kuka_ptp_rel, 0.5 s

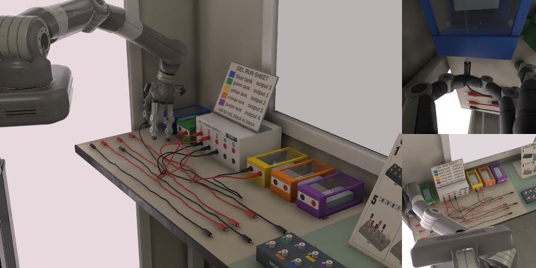R joints -71 85 -41 52 41 85 71, 394 592 826, -33 8 -94, 32 -93 -19, 0, tips 0 -16 158, 30 98 175, 0 6 160, -30 104 173. Torso joints 888. Base. Camera 293 -1493 1590, 13 92 -36, 99 -14 -1

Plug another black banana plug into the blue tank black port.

PTP_REL {A1 1.47, A2 2.15, A3 -0.37, A4 -6.10, A5 -1.21, A6 2.01, A7 2.53}
SET_index({index_x 0.0, index_y 1.6, index_z -1.6})
SET_ring({ring_x 0.0, ring_y 0.8, ring_z -1.3})
